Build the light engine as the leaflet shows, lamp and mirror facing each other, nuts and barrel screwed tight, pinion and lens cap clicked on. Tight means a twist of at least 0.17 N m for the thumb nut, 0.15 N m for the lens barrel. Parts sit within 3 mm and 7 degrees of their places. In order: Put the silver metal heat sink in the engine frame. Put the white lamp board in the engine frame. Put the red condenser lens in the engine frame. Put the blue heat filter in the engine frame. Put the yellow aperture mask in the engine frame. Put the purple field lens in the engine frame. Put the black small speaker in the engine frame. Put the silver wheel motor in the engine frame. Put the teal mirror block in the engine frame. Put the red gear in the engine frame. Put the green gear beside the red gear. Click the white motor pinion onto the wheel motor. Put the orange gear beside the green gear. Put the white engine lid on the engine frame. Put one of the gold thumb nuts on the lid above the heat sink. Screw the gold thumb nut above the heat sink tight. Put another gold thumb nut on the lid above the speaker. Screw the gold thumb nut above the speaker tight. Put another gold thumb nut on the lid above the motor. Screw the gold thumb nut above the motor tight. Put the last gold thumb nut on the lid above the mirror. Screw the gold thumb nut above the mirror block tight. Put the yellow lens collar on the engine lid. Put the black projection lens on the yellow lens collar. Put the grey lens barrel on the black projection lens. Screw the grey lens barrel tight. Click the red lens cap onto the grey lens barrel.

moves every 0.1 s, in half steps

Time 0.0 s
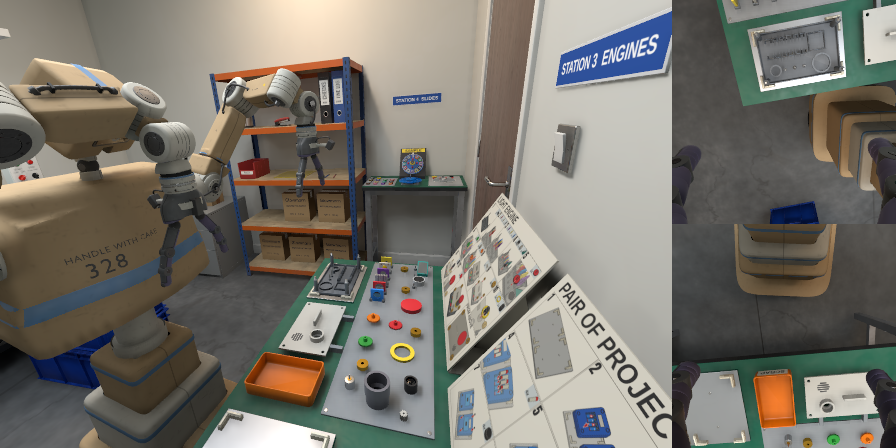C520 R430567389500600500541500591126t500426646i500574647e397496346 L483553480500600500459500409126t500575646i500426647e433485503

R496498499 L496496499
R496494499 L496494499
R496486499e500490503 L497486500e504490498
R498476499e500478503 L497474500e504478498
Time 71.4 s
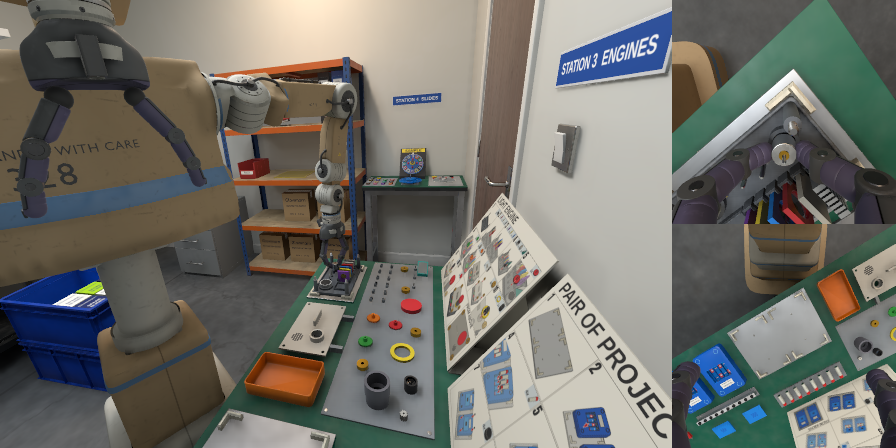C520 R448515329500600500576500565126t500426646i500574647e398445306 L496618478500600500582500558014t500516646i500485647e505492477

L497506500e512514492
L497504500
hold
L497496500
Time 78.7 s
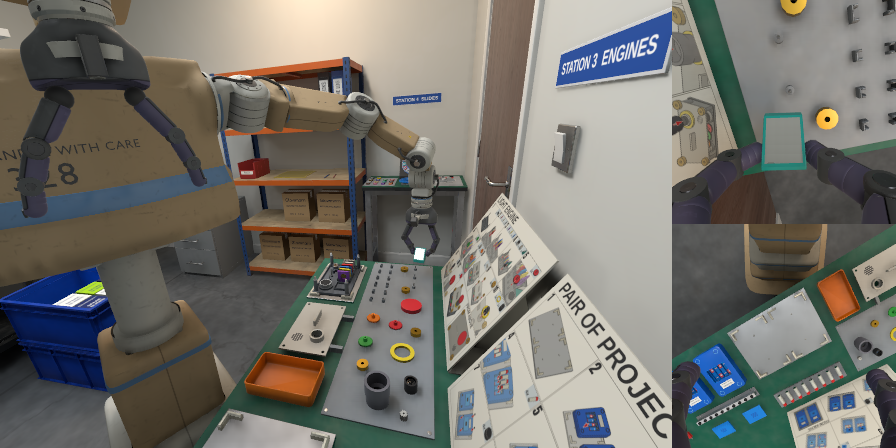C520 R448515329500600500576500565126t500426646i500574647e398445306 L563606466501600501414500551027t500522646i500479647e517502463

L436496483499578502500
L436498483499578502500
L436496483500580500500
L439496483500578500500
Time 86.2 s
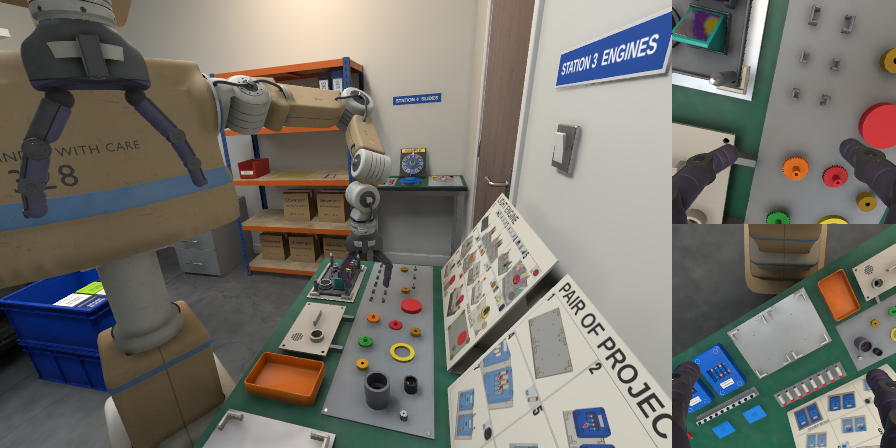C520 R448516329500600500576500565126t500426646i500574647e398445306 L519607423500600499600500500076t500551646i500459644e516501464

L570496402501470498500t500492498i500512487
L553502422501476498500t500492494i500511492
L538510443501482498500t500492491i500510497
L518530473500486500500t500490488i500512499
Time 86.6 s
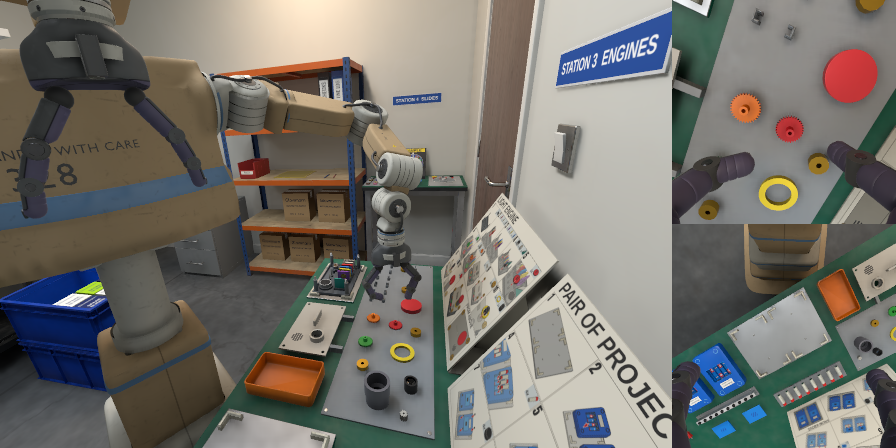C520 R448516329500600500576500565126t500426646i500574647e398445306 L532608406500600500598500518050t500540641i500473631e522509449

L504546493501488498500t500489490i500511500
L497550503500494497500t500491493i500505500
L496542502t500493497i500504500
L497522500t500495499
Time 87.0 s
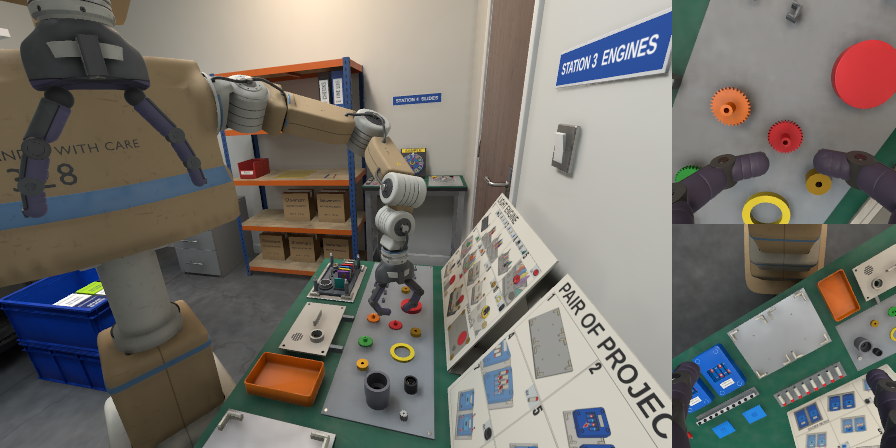C520 R448515329500600500576500565126t500426646i500574647e398445306 L533618405500600500597500524029t500528630i500482631e522514445

Lt500495500
Lt500493500
hold
Lt500495500
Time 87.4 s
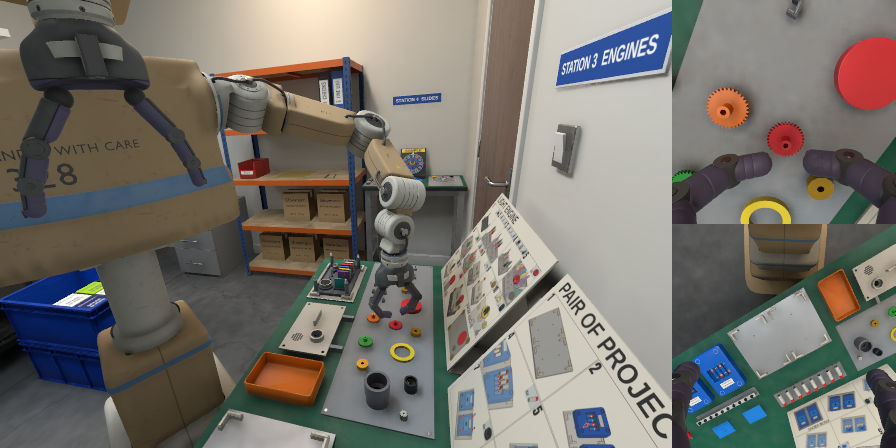C520 R448515329500600500576500565126t500426646i500574647e398445306 L533619405501600500597499523020t500520630i500484631e522514445

L497504500t500496500
L499516502t500501499i500502499
L499526502t500499499i500505498
L496528502i500502499
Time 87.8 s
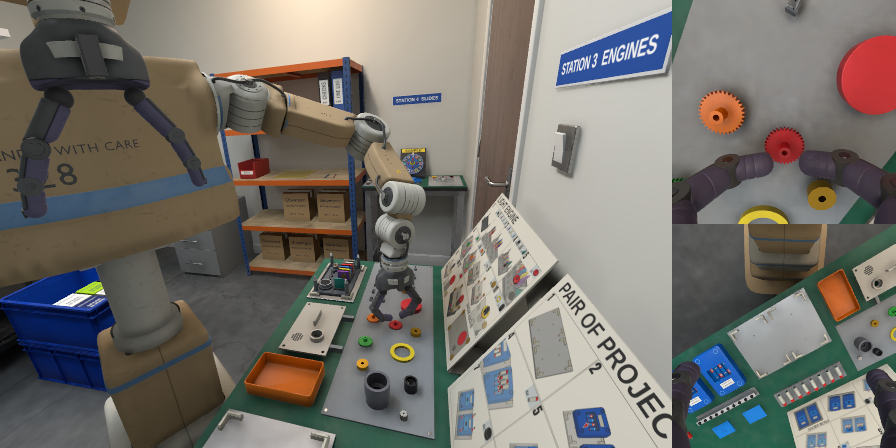C520 R448515329500600500576500565126t500426646i500574647e398445306 L533623405500600500597500523016t500519629i500486630e522516444

L497520500500500500500t500496499i500504498
Lt500498501i500497501
hold
L497496500
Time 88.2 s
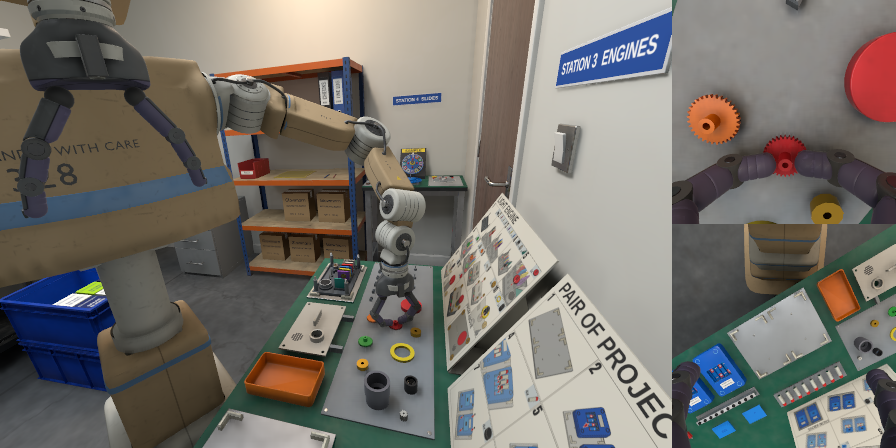C520 R448515329500600500576500565126t500426646i500574647e398445306 L533626405500600500597500523013t500516630i500486630e522518443

hold
Lt500495500i500504501
hold
Lt500495500i500505500
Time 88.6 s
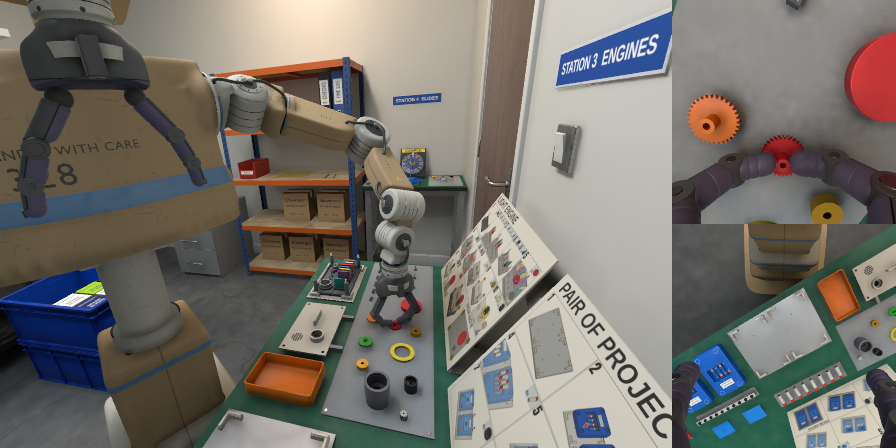C520 R448515329500600500576500565126t500426646i500574647e398445306 L533626405500600500597500523008t500512630i500487631e522518443

Lt500496500i500506500
Lt500500499i500503498
Lt500498497i500506496
Lt500496496i500509494
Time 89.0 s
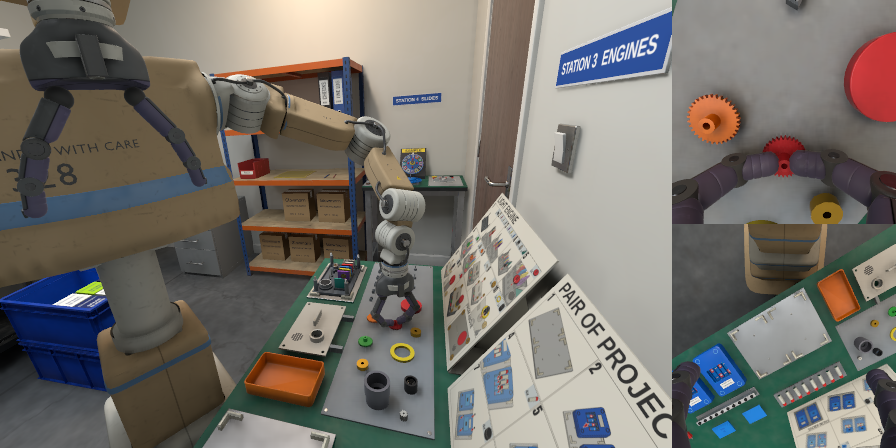C520 R448515329500600500576500565126t500426646i500574647e398445306 L533626405500600500597500523005t500511630i500489630e522518443

Li500508495
L497486500t500495497i500508496
L497468500
L493446505500498500500
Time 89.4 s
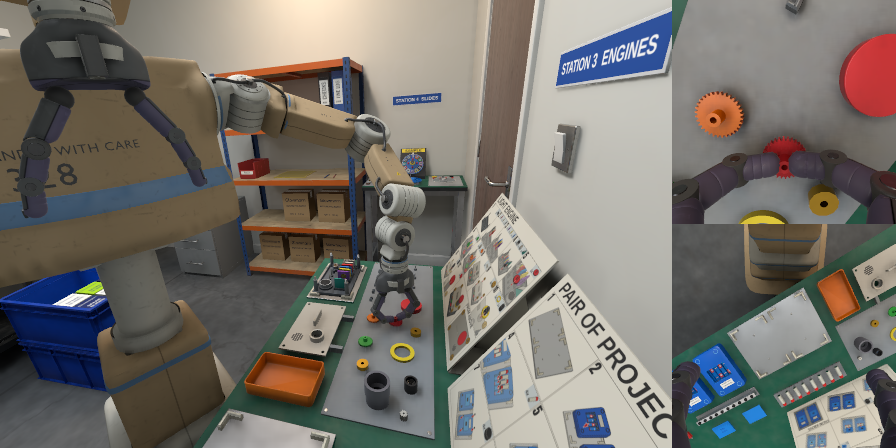C520 R448515329500600500576500565126t500426646i500574647e398445306 L533622405500600500597499524004t500511629i500490630e522517444

L487426515500492500500
L472428534500486500500
L454448561500482500500
L440472580499480502500
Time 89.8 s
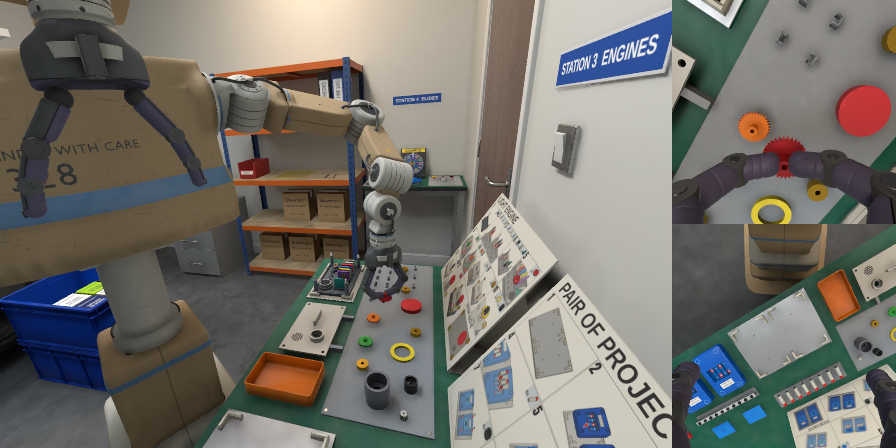C520 R448515329500600500576500565126t500426646i500574647e398445306 L526610414501600500594499533004t500511629i500490630e520508455

L433488590500480503500
L430494595500480503500
L429498594500480500500
L429498594500478500500
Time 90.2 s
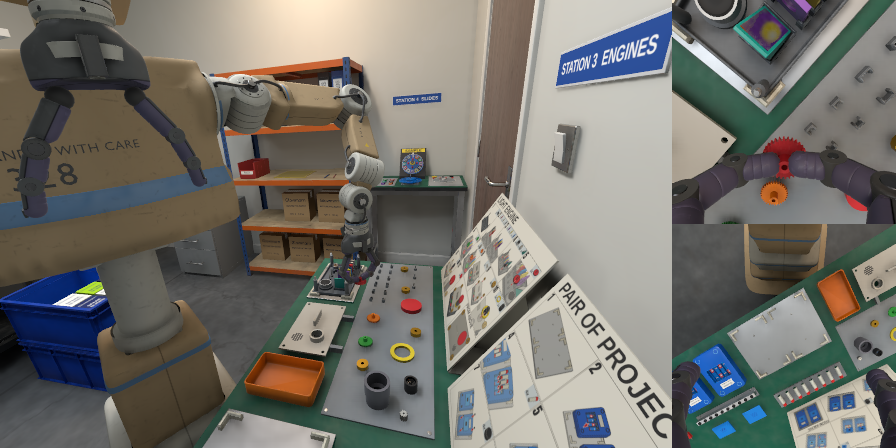C520 R448515329500600500576500565126t500426646i500574647e398445306 L512609433501600500588499547004t500511629i500490630e514498468

L430496593499478502500
L431496594499480502500e468456535
L430498595500480500500e470464530
L436508585500480500500
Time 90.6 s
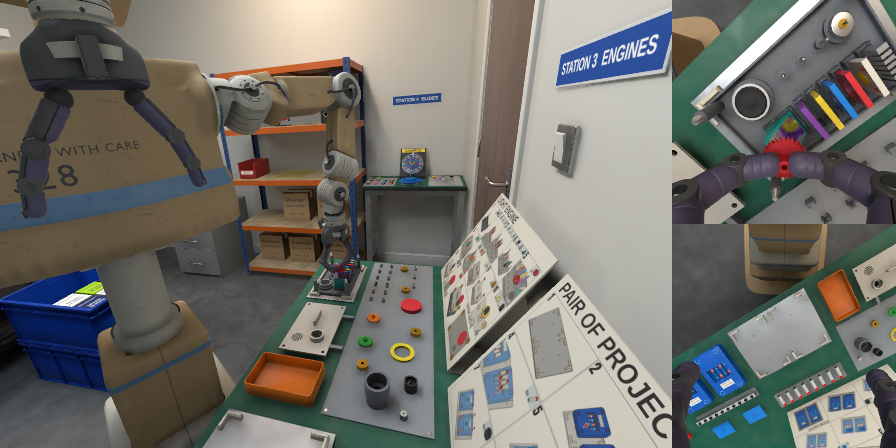C520 R448515329500600500576500565126t500426646i500574647e398445306 L498610453500600501580499560004t500511629i500490630e507489475

L447522573498482499500
L462534552498486499500
L480538527
L489530509
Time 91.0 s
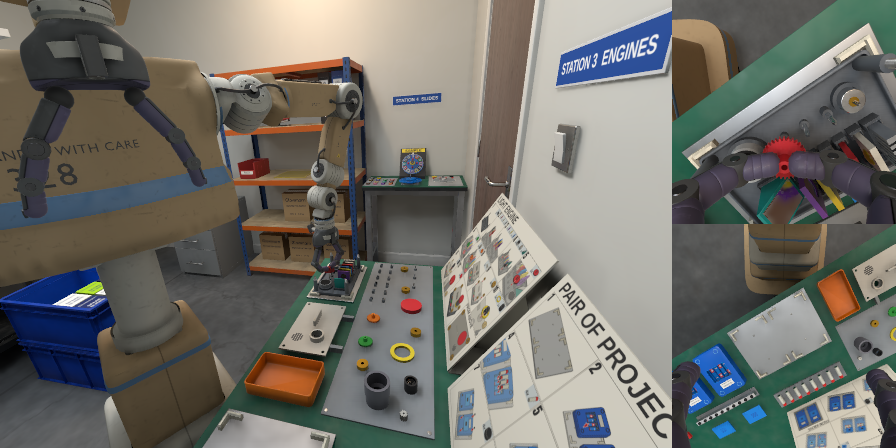C520 R448516329500600500576500565126t500426646i500574647e398445306 L492617462500600500575500566004t500511629i500490630e508493474

L494514500
hold
hold
L499498502
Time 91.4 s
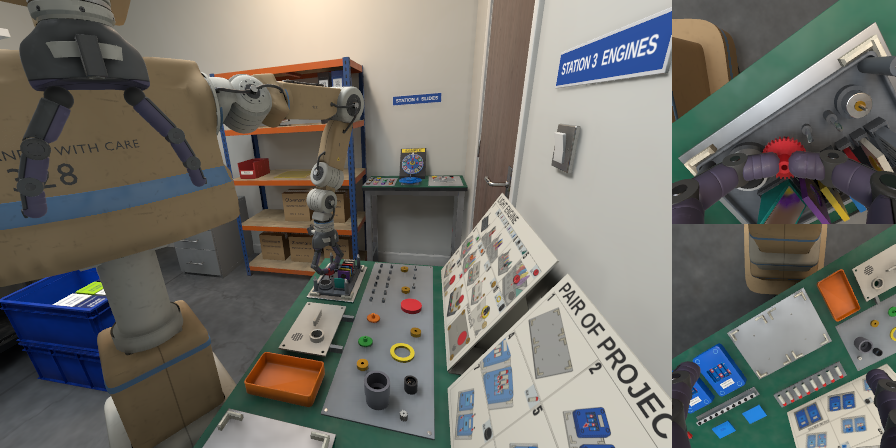C520 R448515329500600500576500565126t500426646i500574647e398445306 L491618462501600500575499566004t500511629i500490630e509495474

L499502502
L499504502
L499506502
L497508500
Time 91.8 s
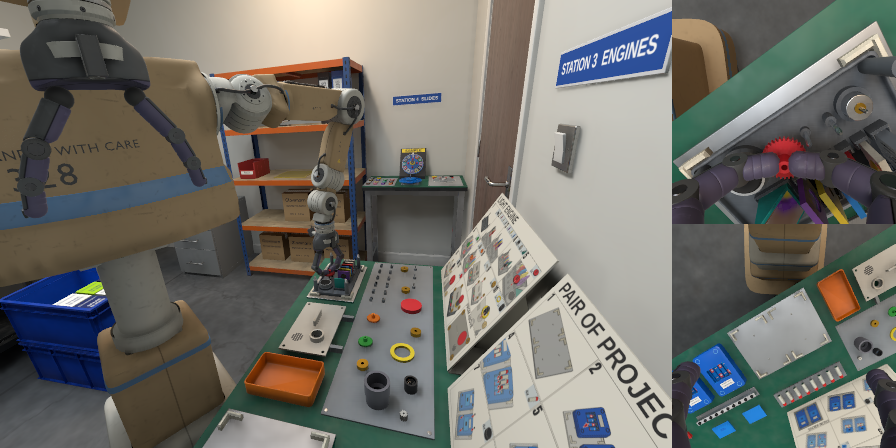C520 R448515329500600500576500565126t500426646i500574647e398445306 L491620462501600500575500566004t500511629i500490630e509496473

L497510500
L497510500
L497508500
L497506500
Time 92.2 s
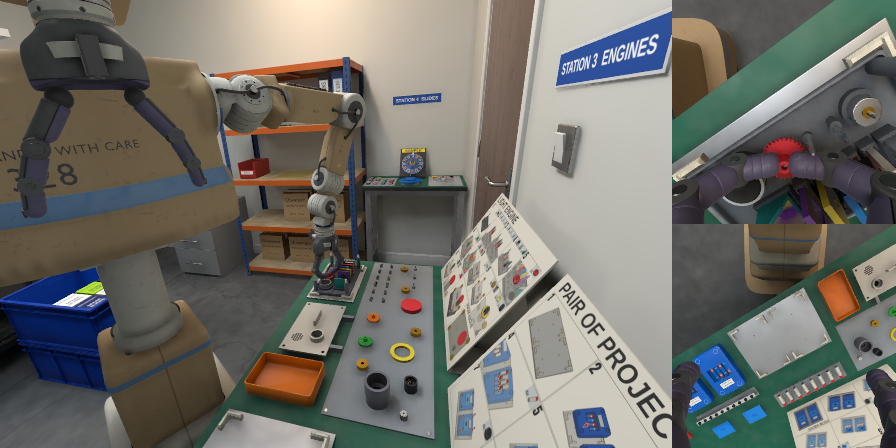C520 R448515329500600500576500565126t500426646i500574647e398445306 L491622462501600500575499566004t500511629i500490630e510499472

hold
hold
hold
Lt500497499i500504498
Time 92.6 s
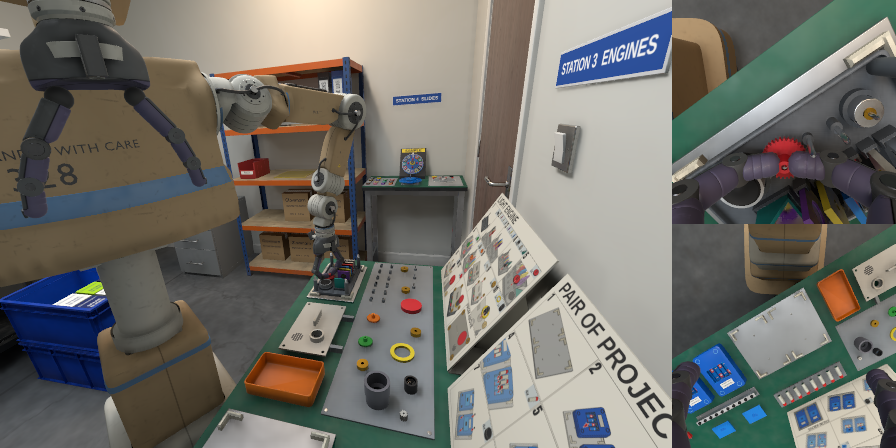C520 R448515329500600500576500565126t500426646i500574647e398445306 L491623462501600500575499566004t500511629i500490630e510500472

Lt500500499i500501500
Lt500502500i500498500
Lt500504500i500496500
hold
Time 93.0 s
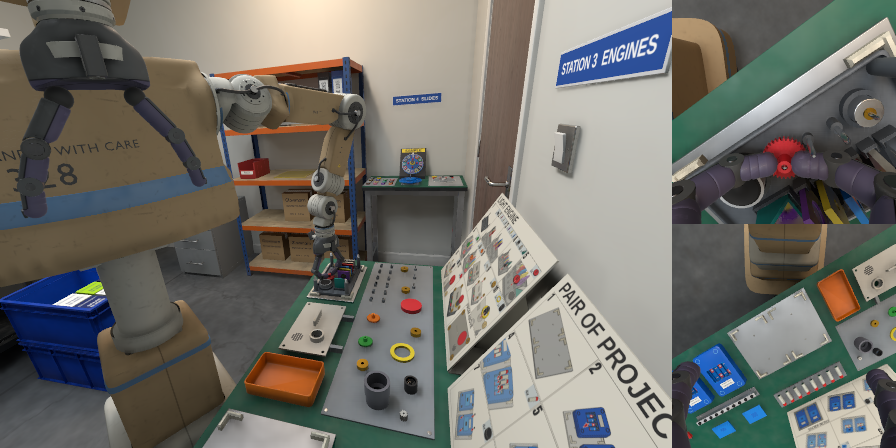C520 R448515329500600500576500565126t500426646i500574647e398445306 L491623462501600500575499566010t500514629i500487630e510500472

hold
hold
Lt500501500
hold
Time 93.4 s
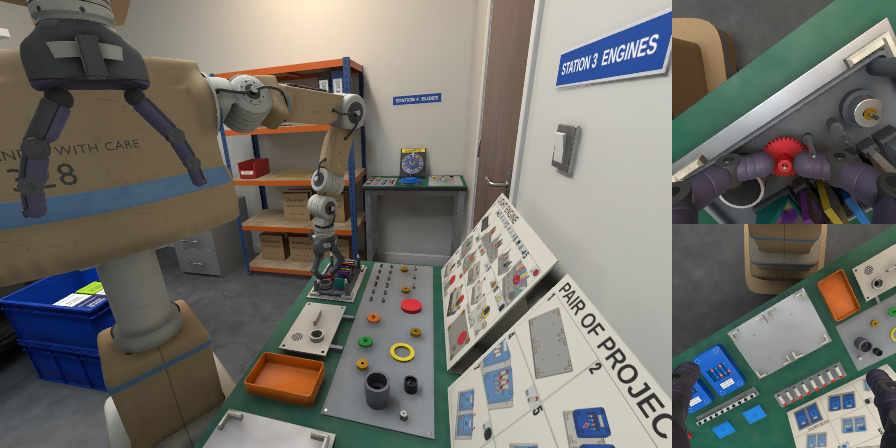C520 R448515329500600500576500565126t500426646i500574647e398445306 L491623462501600500575499566012t500515629i500486630e510500472

Lt500501500
L497486500
L497466500
L501448490
